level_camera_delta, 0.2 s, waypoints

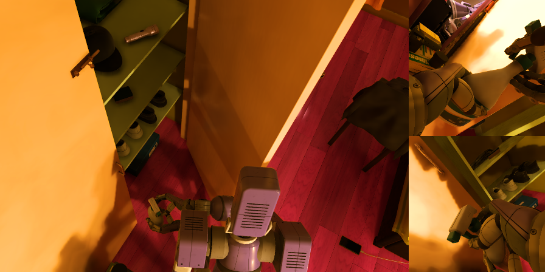R -79 1607 490, -82 38 -43, -42 13 90, 43, tips 15 20 124, 21 77 125, 4 79 125, -13 78 121. L -89 1722 498, -74 8 67, 67 0 74, 57, tips 13 -9 125, 21 -86 128, 3 -76 126, -13 -80 122. Camera 2366, 8 87 48, 100 -9 0

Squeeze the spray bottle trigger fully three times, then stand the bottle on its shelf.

R499499502500500500484t502525493i499478495m500488498r500492499 L500499500500500500485t504473496i500501501m501519494r500501500
